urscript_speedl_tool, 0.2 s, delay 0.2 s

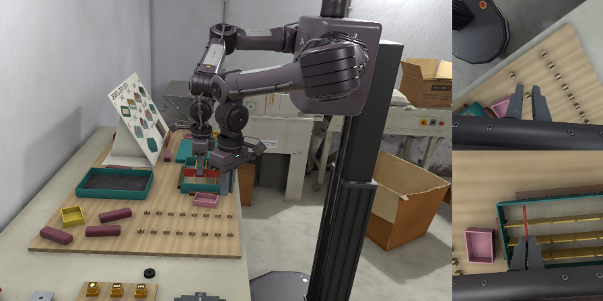R -54 516 1059, 0 100 1, -2 -1 100, 2. L 32 470 857, 1 100 0, -63 0 -78, 12. Base. Camera 592, 2 38 92, 100 -6 0

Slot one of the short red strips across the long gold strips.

speedl(in_tool([0.003, -0.003, 0.028, 0.00, 0.00, 0.00]), a=5) # right
rq_move(255) # right
speedl(in_tool([0.000, 0.000, 0.000, 0.00, 0.00, 0.00]), a=5) # left
rq_move(226) # left
set_base([0.000, 0.000, 0.00])
